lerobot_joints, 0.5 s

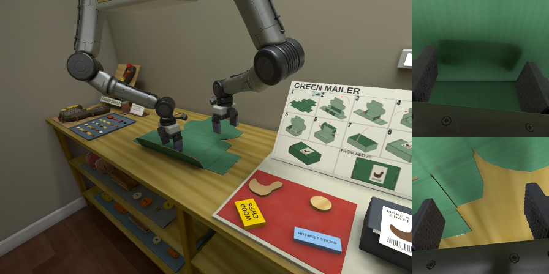R joints -2 34 -61 103 15 -72 -14, 192 -160 80, -1 0 -100, 96 -26 -1, 92. L joints -30 6 -49 87 -20 -64 42, 18 14 32, -1 0 -100, -23 -97 0, 90. Torso joints 752. Base. Camera -560 -604 478, 72 53 -45, 56 -82 -7
{"right_j1.pos": -2.3, "right_j2.pos": 33.6, "right_j3.pos": -61.2, "right_j4.pos": 102.6, "right_j5.pos": 14.5, "right_j6.pos": -72.3, "right_j7.pos": -13.6, "right_grip.pos": 98, "left_j1.pos": -29.9, "left_j2.pos": 6.1, "left_j3.pos": -48.7, "left_j4.pos": 87.0, "left_j5.pos": -20.2, "left_j6.pos": -63.8, "left_j7.pos": 42.4, "left_grip.pos": 96, "t1.pos": 752.3, "forward.pos": 0.0, "left.pos": 0.0, "turn_left.pos": 0.0}

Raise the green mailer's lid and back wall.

{"right_j1.pos": 8.0, "right_j2.pos": 26.3, "right_j3.pos": -58.1, "right_j4.pos": 83.2, "right_j5.pos": 28.1, "right_j6.pos": -65.8, "right_j7.pos": -23.9, "right_grip.pos": 98, "left_j1.pos": -30.6, "left_j2.pos": 3.9, "left_j3.pos": -46.1, "left_j4.pos": 81.4, "left_j5.pos": -22.5, "left_j6.pos": -58.6, "left_j7.pos": 52.0, "left_grip.pos": 96, "t1.pos": 751.9, "forward.pos": -0.1, "left.pos": 0.0, "turn_left.pos": 0.0}
